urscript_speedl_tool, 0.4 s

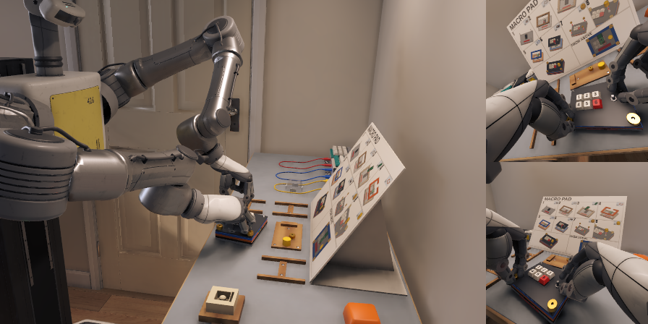R -4 436 866, 25 80 54, 97 -24 -10, 6, tips 17 40 134, 26 61 135, 7 62 135, -11 44 71. L -9 438 983, -1 100 0, -99 -1 -15, 6, tips 17 -39 134, 26 -59 135, 8 -62 135, -11 -45 61. Base. Camera 481, 1 30 95, 100 -2 0

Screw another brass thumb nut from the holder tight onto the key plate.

speedl(in_tool([0.000, 0.000, 0.000, 0.00, 0.00, 0.00]), a=5) # right
rq_move(187) # right
set_thumb([0.000, 0.000, 0.000]) # right
set_index([0.000, 0.000, 0.000]) # right
set_middle([0.000, 0.000, 0.000]) # right
set_ring([0.000, 0.000, 0.000]) # right
speedl(in_tool([-0.001, 0.000, 0.000, 0.00, 0.00, 0.64]), a=5) # left
rq_move(255) # left
set_thumb([0.000, 0.000, 0.000]) # left
set_index([0.000, 0.000, 0.000]) # left
set_middle([-0.002, 0.005, -0.003]) # left
set_ring([0.000, -0.005, -0.002]) # left
set_base([0.000, 0.000, 0.000])
